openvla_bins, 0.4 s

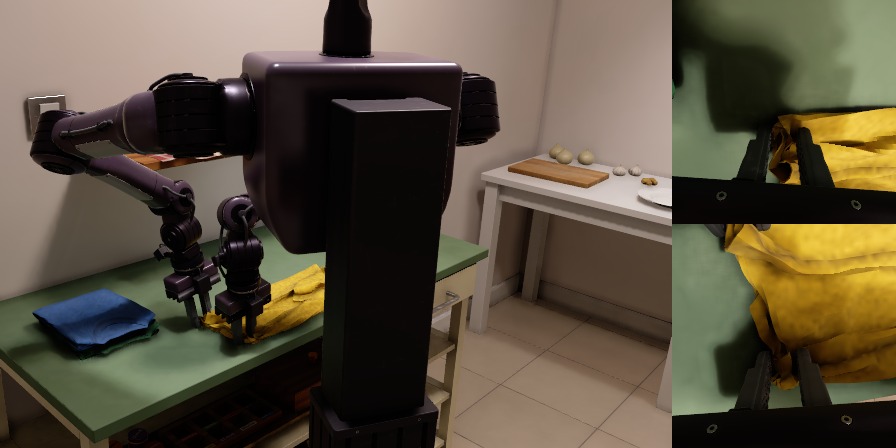R -192 233 1422, -6 85 52, 69 -34 63, 22. L -294 207 1483, 13 92 38, 67 -36 65, 23. Base. Camera 1492, 4 -94 -33

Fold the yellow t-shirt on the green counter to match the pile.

133 127 132 132 130 125 19 132 127 132 128 129 127 18 128 128 128
